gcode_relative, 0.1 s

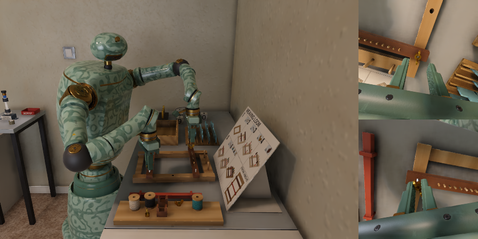R 420 -241 75, 0 0 -100, -67 74 0, 13. L 533 31 101, 0 0 -100, -39 92 0, 35. Base. Camera 797 -1134 602, -26 91 -32, 96 27 1

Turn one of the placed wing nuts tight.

T1 G91 G1 X0.0 Y0.0 Z0.0 A0.0 B0.0 C0.0 S0.0
T2 G91 G1 X-0.7 Y-0.8 Z-10.6
